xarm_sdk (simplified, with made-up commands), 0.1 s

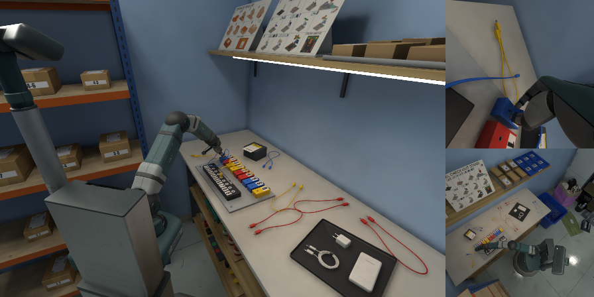R 776 -87 64, 25 -44 -86, 89 46 3, 2, tips 15 35 123, 16 59 125, 6 45 63. Base. Camera -438 -438 742, 86 25 -45, 26 -96 -3
arm.set_servo_cartesian([776.2, -87.1, 64.3, 178.1, 30.5, 116.2])
arm.set_gripper_position(16)
arm.move_thumb(15.1, 35.2, 123.3)
arm.move_index(15.7, 58.8, 125.1)
arm.move_middle(6.5, 45.2, 62.5)
base.move(0.0, 0.0, 0.0)

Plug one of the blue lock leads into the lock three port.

arm.set_servo_cartesian([774.4, -85.0, 61.2, 179.6, 37.2, 123.1])
arm.set_gripper_position(5)
arm.move_thumb(16.1, 44.2, 121.3)
arm.move_index(17.8, 47.8, 122.1)
arm.move_middle(6.4, 45.2, 63.3)
